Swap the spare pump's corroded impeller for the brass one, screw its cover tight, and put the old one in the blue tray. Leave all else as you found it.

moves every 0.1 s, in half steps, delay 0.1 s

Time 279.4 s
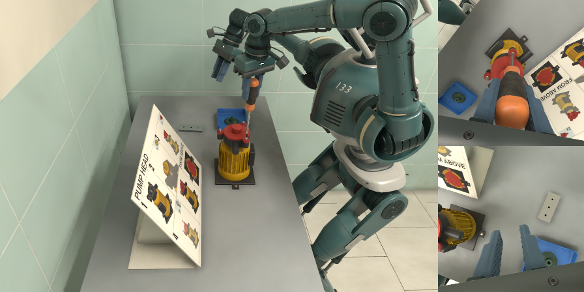C537 R501642533464590477447500585024e557617607 L526627472495600506420500440029e586552424

L502508500500592500500
L502508500500618500500e435540431
L502508500500624498500e431548434
L502508498500624498500
L502508498500626500500
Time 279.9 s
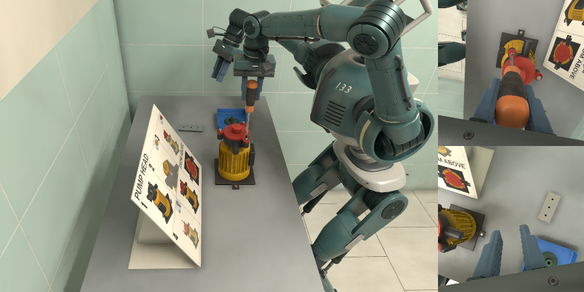C537 R501642533464590477447500585024e557617607 L526628472501600507402500521029e573560411

L502508498500626500500
L502508496500626498500
L500508496500624498500e461538487
L500508496500624500500e467536491
L500508496500626500500e468536494
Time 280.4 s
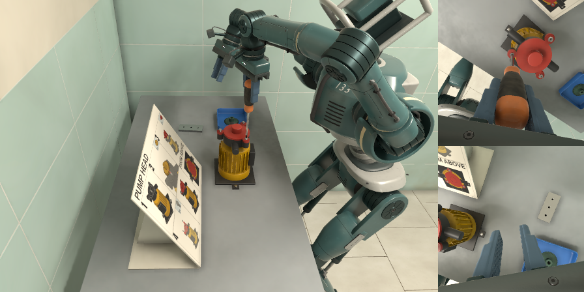C537 R501642533464590477447500585024e557617607 L527628471506600502476500597029e563570407

L500508496498626500500e474530496
L500508496498626500500e478524498
L498508496498624500500e478526496
L498508496498624500500e476530494
L496508498498626500500e477532492
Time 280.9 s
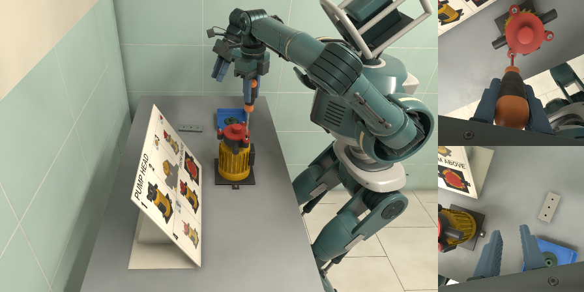C537 R501642533464590477447500585024e557617607 L527628471504600495570501572029e558575406

L496508498498626500500e479532492
L496508498498624500500e479534490
L496508498500624500500e481534486
L496508500500624500500e483534487
L498508500498626500500e483534487
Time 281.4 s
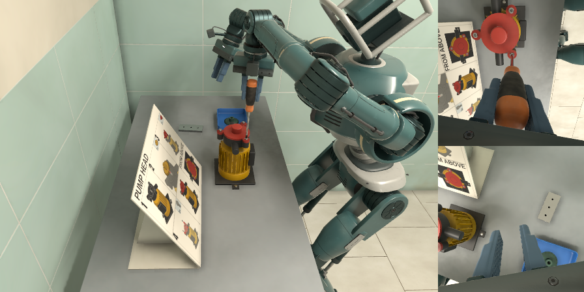C537 R501642533464590477447500585024e557617607 L526628471496600494591501458029e552584404

L498508500498626500500e483536487
L498508500500624500500e485538485
L498508500500624500500e485540487
L498508502500626500500e493524487
L498508502498624500500e497516488
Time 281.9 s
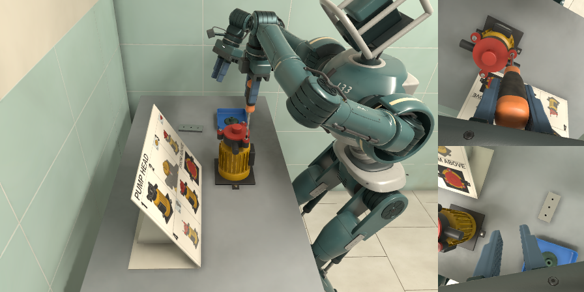C537 R501642533464591477447500585024e557617607 L526628471492600501501501400029e549592401

L500508502500624500500e493524491
L500508502500620500500e487534493
L500508500500580500500
L500508500500534500500
hold
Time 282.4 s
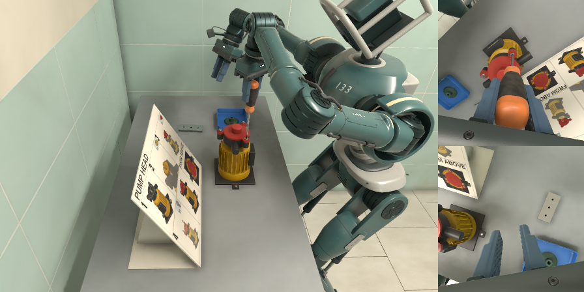C537 R501642533464590477447500585024e557617607 L526628472495600506423500436029e548596400

hold
L498498500
L498490500500492498500
L498486500500450498500
L500490498500406500500
